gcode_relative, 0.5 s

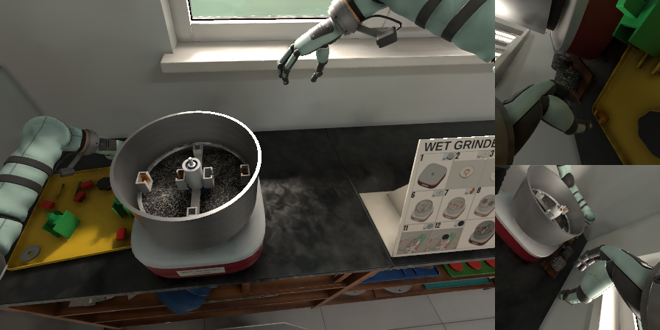R 599 -163 331, 21 0 -98, -1 100 0, 50, tips 12 8 104, 18 70 105, 4 71 105. L 638 314 66, 41 5 -91, -14 99 -1, 19, tips 12 -17 105, 13 -62 105, 5 -37 62. Base. Camera 159 -7 559, 65 -7 -76, -8 -100 1

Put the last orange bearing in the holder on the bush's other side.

T1 G91 G1 X0.0 Y0.0 Z0.0 A0.0 B0.0 C0.0 S50.6
T2 G91 G1 X5.0 Y5.0 Z-16.5 A0.0 B-0.4 C-2.3 S19.4
